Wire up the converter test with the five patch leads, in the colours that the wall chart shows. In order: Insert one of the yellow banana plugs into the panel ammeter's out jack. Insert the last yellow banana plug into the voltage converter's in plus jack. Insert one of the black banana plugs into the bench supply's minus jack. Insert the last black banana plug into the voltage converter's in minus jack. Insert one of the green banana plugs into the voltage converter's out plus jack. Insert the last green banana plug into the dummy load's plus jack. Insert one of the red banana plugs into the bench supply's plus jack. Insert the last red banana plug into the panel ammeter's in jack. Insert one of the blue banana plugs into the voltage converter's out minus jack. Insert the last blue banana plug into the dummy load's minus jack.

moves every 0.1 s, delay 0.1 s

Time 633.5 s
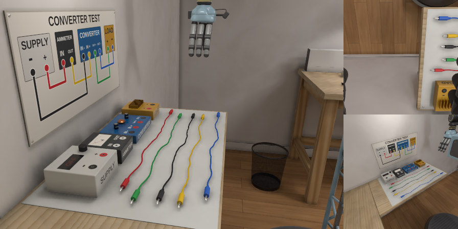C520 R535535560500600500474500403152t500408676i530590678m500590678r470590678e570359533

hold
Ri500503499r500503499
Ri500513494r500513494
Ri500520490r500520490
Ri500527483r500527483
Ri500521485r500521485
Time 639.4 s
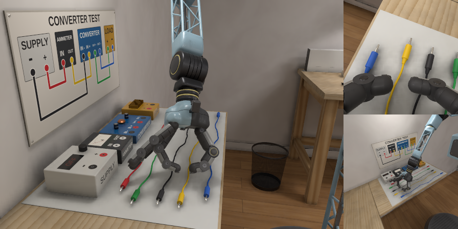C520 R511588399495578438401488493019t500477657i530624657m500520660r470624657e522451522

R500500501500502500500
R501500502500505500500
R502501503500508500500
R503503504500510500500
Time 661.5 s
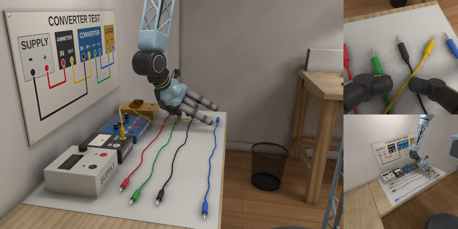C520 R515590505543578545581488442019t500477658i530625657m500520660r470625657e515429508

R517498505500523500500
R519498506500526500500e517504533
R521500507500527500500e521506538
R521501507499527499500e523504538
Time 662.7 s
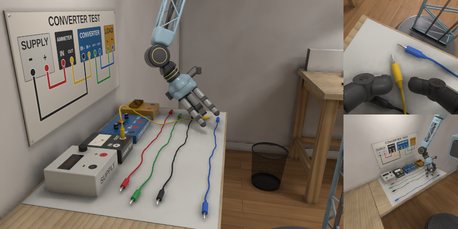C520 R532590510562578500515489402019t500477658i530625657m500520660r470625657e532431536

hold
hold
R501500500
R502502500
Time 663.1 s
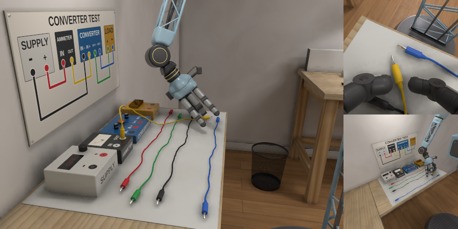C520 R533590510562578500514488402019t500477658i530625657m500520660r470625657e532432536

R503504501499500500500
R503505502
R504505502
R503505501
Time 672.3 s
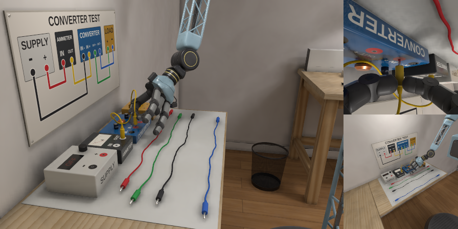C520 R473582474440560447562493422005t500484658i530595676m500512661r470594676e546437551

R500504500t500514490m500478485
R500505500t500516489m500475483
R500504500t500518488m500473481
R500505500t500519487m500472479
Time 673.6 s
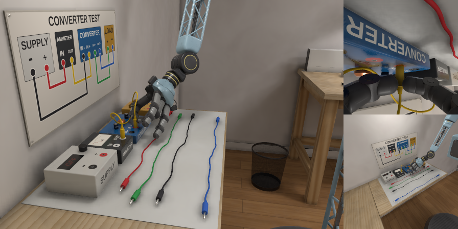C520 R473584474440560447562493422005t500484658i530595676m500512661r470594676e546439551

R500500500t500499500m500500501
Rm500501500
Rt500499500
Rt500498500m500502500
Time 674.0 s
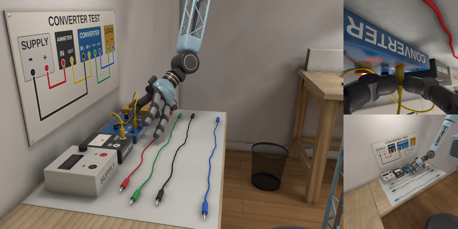C520 R473585474440560447562493422006t500484658i530595676m500513661r470594676e546439551

Rt500496500m500504500
Rt500493500i500510495m500507500r500510495
Rt500495500i500519489m500507499r500519489
Ri500520488m500504499r500520488
Ri500518488r500518488
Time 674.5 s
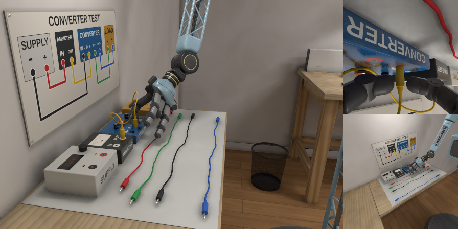C520 R473584474440560447562493422018t500478658i530604671m500519661r470604672e546439551

Ri500512491r500512491
R501499500i500508494r500508494
R504494503
R508486507499500500500r500502498e511490509
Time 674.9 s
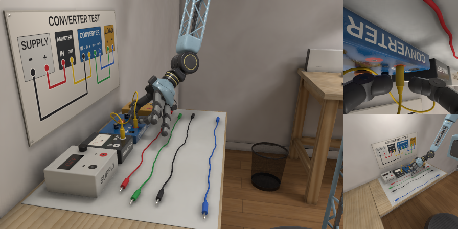C520 R473584474440560447562493422020t500477658i530623659m500520660r470623659e546439551

R513476511495502499500e521485517
R517469512490504498500r500501499e530485523
R520465510483506497500r500504496e539490528
R522465505477508496500e540497527
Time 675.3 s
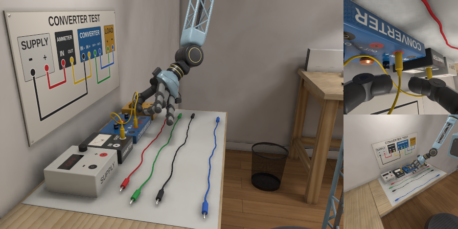C520 R478576477439557445560487421020t500477658i530624657m500520660r470621660e553433556

R523465496474508493500e530496519
R524468487474508489500i500500499e519493511
R524474478476507485500e510491505
R524479471478506482500i500501499e502491500
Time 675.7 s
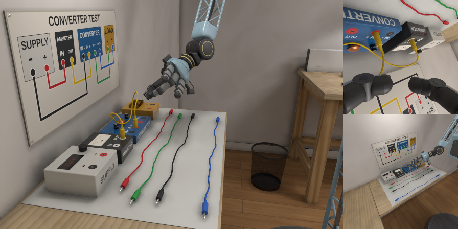C520 R487562476437544436548457423020t500477658i530624658m500520660r470622659e565430564

R523482468480505480500e495488496
R522486465481505478500e490490493
R520490463483505476500e487491491
R518492461485505475500
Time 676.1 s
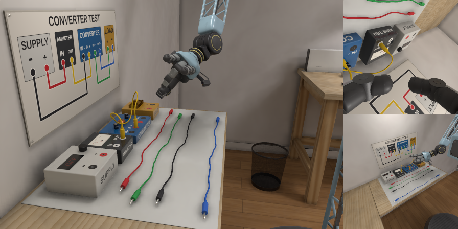C520 R496554464443541429525427437020t500477658i530625656m500520660r470622659e565426564

R516494460488505475500
R515497459489505475500
R512500458490505474500
R509503458491506473500
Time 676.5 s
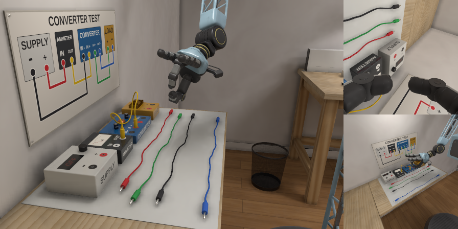C520 R502552450451545426496414450020t500477658i530625657m500520660r470622659e558423559

R507506457493507472500
R504509457495507473500
R501511458496508473500
R498513459497509473500
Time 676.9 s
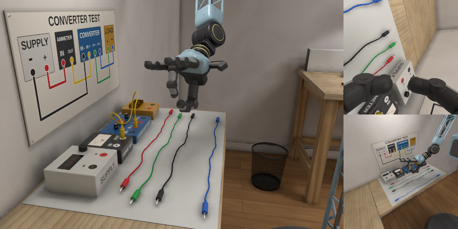C520 R506555431463554424455418464020t500477658i530625657m500520660r470622659e547424550

R497516461498510473500
R495518461499511474500
R494521463500513475500
R493523463501514475500
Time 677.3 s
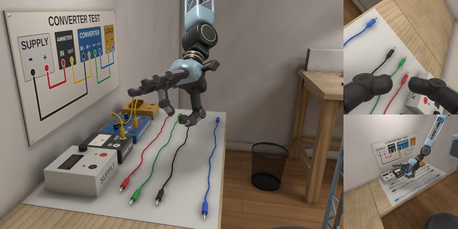C520 R505561415475562426424440475020t500477658i530625657m500520660r470622659e534428538

R492525466502516476500
R492527468503518478500
R493530471504520481500
R493531474505522484500
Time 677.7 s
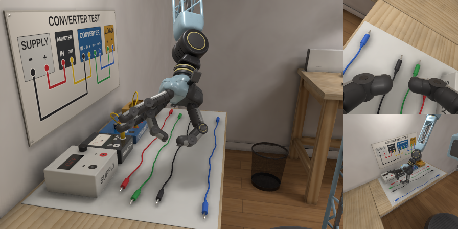C520 R502570403482569430406466491020t500477658i530625657m500520660r470622659e520431519

R494531480505522489500
R496528485504520494500
R498526491503515498500
R499523495502511499500
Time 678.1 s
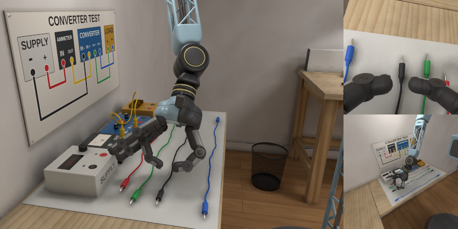C520 R499584392476577441403487521020t500477658i530625657m500520660r470622659e510433495

R499518498502506500500
R500513499
hold
R501502500500500500500
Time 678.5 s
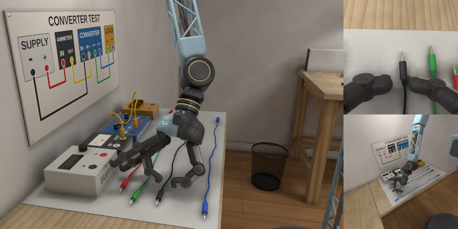C520 R499592391471579445406487531020t500477658i530625657m500520660r470622659e507438488

hold
hold
hold
R499500500500499500500
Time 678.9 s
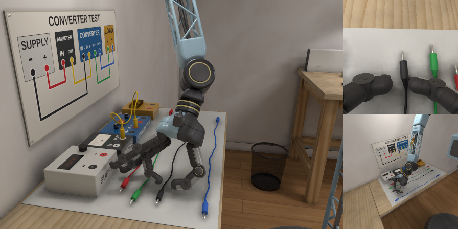C520 R499592391471579446406487531020t500477658i530625657m500520660r470622659e507439488

R497501499500497500500
R496503497499496500500
R496504497499495500500
R496504498499495500500
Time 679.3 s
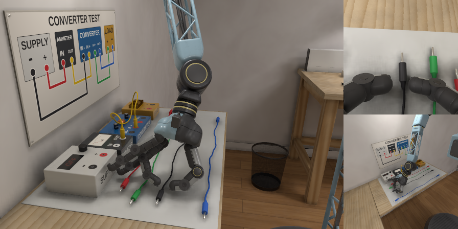C520 R498593390474578444405488527020t500477658i530625657m500520660r470622659e507440489

R495503498500496500500
R496503498500496500500
R497504498
R499505500
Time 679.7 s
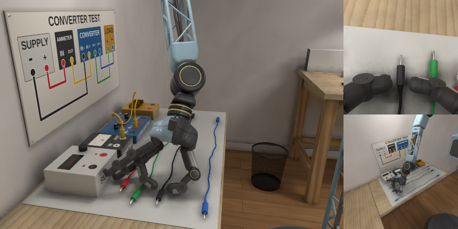C520 R496594389477578442403488522020t500477658i530625657m500520660r470622659e508442490

R500505500
R500504500
R500500500
hold
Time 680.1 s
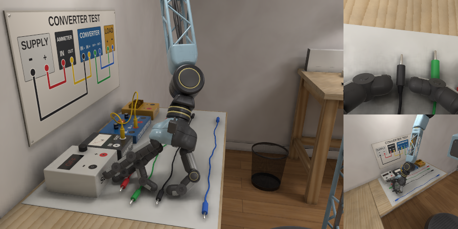C520 R496596389477578442403488521020t500477657i530625657m500520660r470622659e508443490

hold
hold
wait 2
Rt500502500m500498500r500503497
Rt500505500m500495500
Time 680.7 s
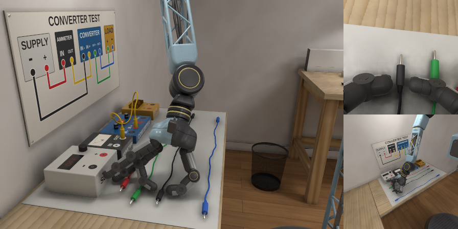C520 R496595389477578442403488521020t500477658i530625657m500520660r470622659e508443490

hold
Rt500504500m500495500r500503497
R500499501t500503500m500495500
Rt500503500m500495500
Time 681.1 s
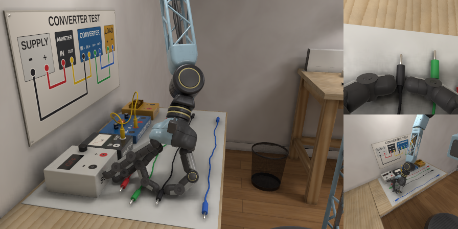C520 R496596389477578442403488521010t500482658i530625657m500515660r470621660e508443490

Rt500504500m500495500
Rt500504500m500495500
Rt500502498i500499501m500495497r500503497
Rt500505496i500493506m500489493r500500499
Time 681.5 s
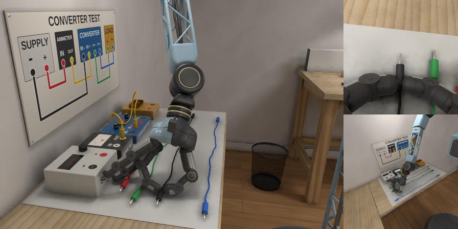C520 R496595389477578442403488521005t500484659i530625657m500512661r470620661e508443491

Rt500509493m500483488r500496503
Rt500510493i500492506r500494505
Rt500512493i500492506m500482489r500493505
Ri500492506r500493505
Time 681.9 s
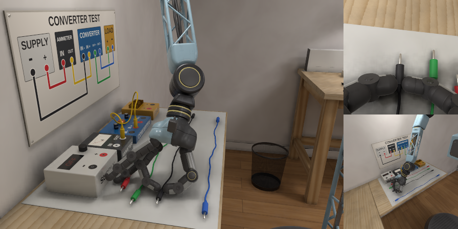C520 R496595389477578442403487521005t500483658i530616664m500512661r470616665e508443490

Ri500492505
Ri500492505r500492506
Ri500492505
Ri500492505r500493505
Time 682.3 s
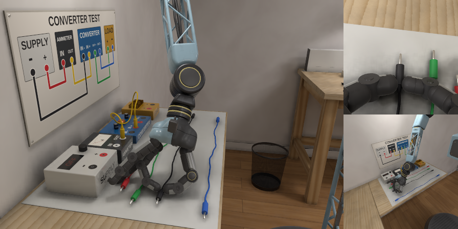C520 R496595389476578442403487521005t500484658i530608670m500512661r470615665e508443490

Ri500492504
R501501499
hold
R501501499499499498500i500496501
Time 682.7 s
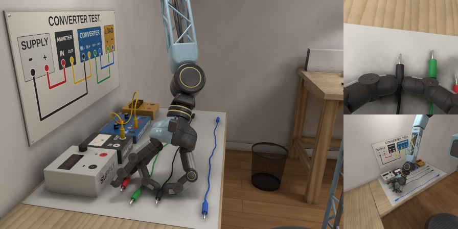C520 R496595389476578443403486522005t500484658i530598675m500512661r470613667e508442489

hold
R501499499t500513492i500498501m500479486
R501495498t500514491m500478485
R501490498500500502500m500477485
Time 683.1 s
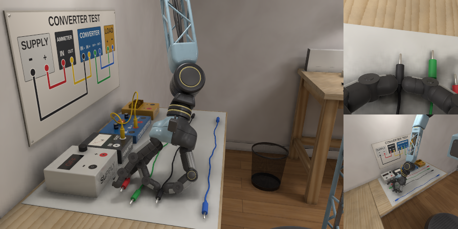C520 R496594389476578443403486521005t500484659i530595676m500512661r470612668e508442490

R500485499502501506500
R500483500505501512500t500513492m500480487
R501484499507502517500t500510495i500498501m500485491r500500499
R500485499509502522500t500510494i500499500m500484490
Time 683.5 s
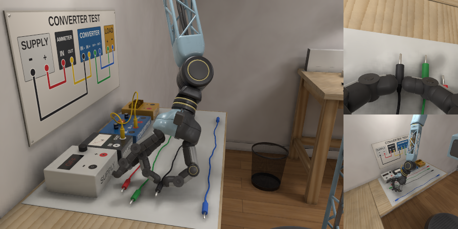C520 R496590389470578445405478522005t500484659i530594676m500512661r470606671e506435484

R499484499512502524500t500511493m500482489
R498483499515501525500t500513492i500501500m500480487r500505497
R497483499517500525500t500514491m500478485
R496483500519499524500t500515491m500477485
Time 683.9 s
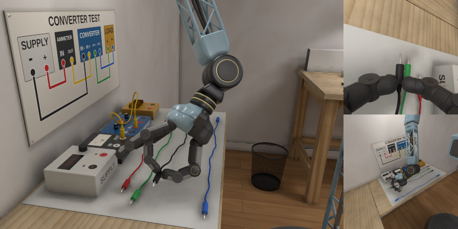C520 R495582389443571459419443516005t500484659i530594676m500512661r470603673e504429461

R495483501520498523500
R494484501521497522500
R492485501522497521500
R491486501523496520500
